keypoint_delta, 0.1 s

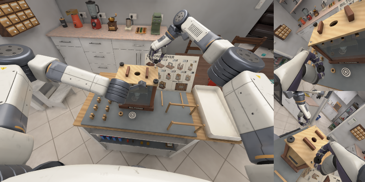R 117 351 539, 0 100 1, -99 0 -10, 21, tips 15 29 124, 23 65 125, 7 64 125, -10 43 56, -22 42 51. L -91 456 321, 1 100 0, 41 0 -91, 19, tips 15 -30 124, 24 -64 125, 6 -64 125, -10 -43 56, -22 -41 51. Base. Head 6 50. Camera 697, 0 76 65, 100 0 0

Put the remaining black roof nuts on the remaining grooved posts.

R500501500484501497515500501t502518495i499490497m499493497r500500500l501499500 L500443500494500514506500486t501483494i498511497m500510496r500499500l501501501 B500500500
